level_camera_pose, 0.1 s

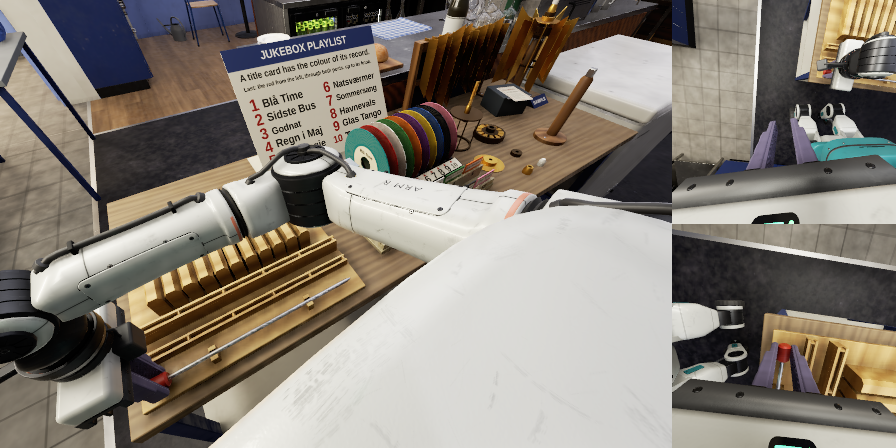R -281 484 95, 0 100 0, -53 0 85, 23. L -343 178 -109, 0 100 0, 68 0 74, 26. Base. Head -41 49. Camera 1300, 0 75 66, 100 0 0
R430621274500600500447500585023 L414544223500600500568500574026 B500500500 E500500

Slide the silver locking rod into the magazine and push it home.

R430615274500600500447500585000 E500499
